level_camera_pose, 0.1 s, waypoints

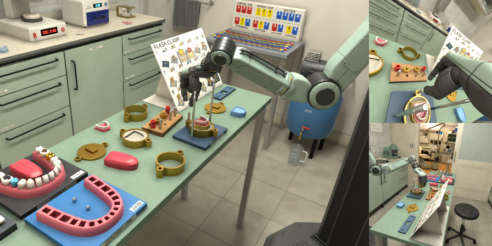R 46 510 1117, -6 100 6, -50 -8 87, 10, tips 19 35 149, 21 76 150, 8 53 89, -13 48 79. Base. Camera 1489, 3 48 88, 100 -6 0
R511627529494600506450492587010t500500500i500500500m500500500r500500500 B500500500

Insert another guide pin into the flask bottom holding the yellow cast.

R509625531495600506445493583010i499500500m500500499r500500499
